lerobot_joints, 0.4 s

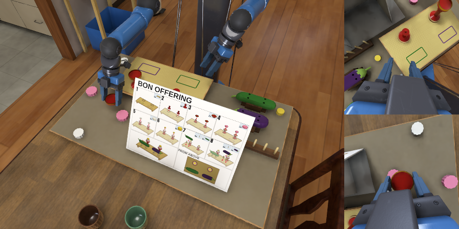R joints -4 8 89 -2 -77 4, 564 -191 828, 35 -1 -94, 0 -100 1, 59. L joints -3 -34 135 20 -79 -41, 309 128 904, 36 -35 -86, -70 -71 0, 46. Torso joints 726. Base. Camera 1035 345 1595, -53 -28 -80, -44 90 -3
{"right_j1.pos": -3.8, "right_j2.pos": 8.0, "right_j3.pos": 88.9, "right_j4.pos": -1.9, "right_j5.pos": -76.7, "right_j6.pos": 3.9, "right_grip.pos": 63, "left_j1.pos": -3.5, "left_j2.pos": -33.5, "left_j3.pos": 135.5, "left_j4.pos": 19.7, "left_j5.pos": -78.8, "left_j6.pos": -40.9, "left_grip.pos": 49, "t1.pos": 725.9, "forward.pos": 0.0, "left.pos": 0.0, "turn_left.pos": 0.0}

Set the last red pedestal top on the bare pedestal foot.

{"right_j1.pos": -16.8, "right_j2.pos": 1.7, "right_j3.pos": 100.3, "right_j4.pos": -6.0, "right_j5.pos": -82.7, "right_j6.pos": 16.6, "right_grip.pos": 53, "left_j1.pos": -3.5, "left_j2.pos": -33.5, "left_j3.pos": 135.5, "left_j4.pos": 19.7, "left_j5.pos": -78.8, "left_j6.pos": -40.9, "left_grip.pos": 49, "t1.pos": 725.8, "forward.pos": 0.0, "left.pos": -0.2, "turn_left.pos": 0.0}
